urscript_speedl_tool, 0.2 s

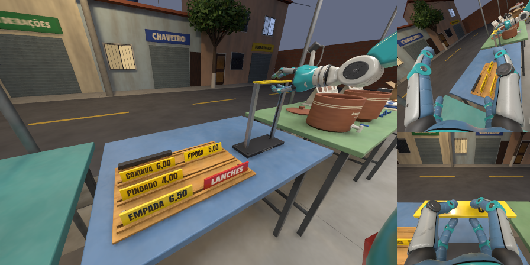R 307 42 553, -47 17 87, 68 70 24, 35, tips 0 -24 123, 25 0 123, 0 24 123, -25 0 123. L -343 -57 74, 43 7 90, 86 -33 -39, 126, tips 0 73 123, 73 0 123, 0 -73 123, -73 0 123. Base. Head -37 25. Camera 338, 0 43 90, 100 0 0

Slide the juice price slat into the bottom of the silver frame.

speedl(in_tool([0.001, -0.002, 0.023, 0.00, 0.00, 0.00]), a=5) # right
rq_move(202) # right
set_thumb([0.000, 0.017, 0.000]) # right
set_index([-0.015, 0.000, 0.000]) # right
set_middle([0.000, -0.019, 0.000]) # right
set_ring([0.015, 0.000, 0.000]) # right
speedl(in_tool([0.000, 0.000, 0.000, 0.00, 0.00, 0.00]), a=5) # left
rq_move(0) # left
set_thumb([0.000, 0.000, 0.000]) # left
set_index([0.000, 0.000, 0.000]) # left
set_middle([0.000, 0.000, 0.000]) # left
set_ring([0.000, 0.000, 0.000]) # left
set_base([0.000, 0.000, 0.00])
set_head([0.00, 0.00])
